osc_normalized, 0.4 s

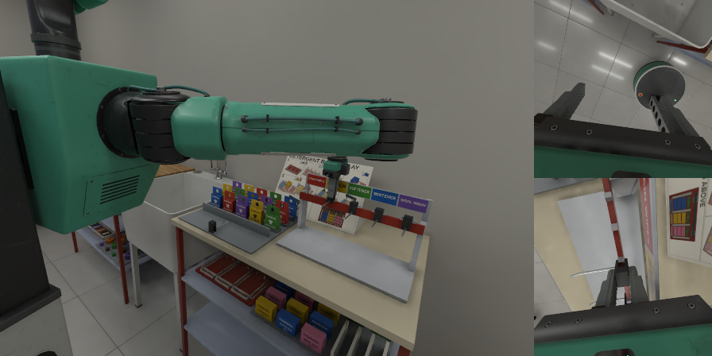R 575 -511 201, -1 -1 -100, 97 -25 0, 18. L 401 501 375, 0 0 -100, 0 -100 0, 110. Base. Camera -276 -592 481, 89 35 -28, 38 -92 6

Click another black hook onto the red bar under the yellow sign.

[-0.006, -0.001, -0.170, 0.000, 0.000, 0.000, 1.00, -0.005, 0.002, 0.001, 0.000, 0.000, 0.000, -1.00, 0.001, -0.001, -0.001]
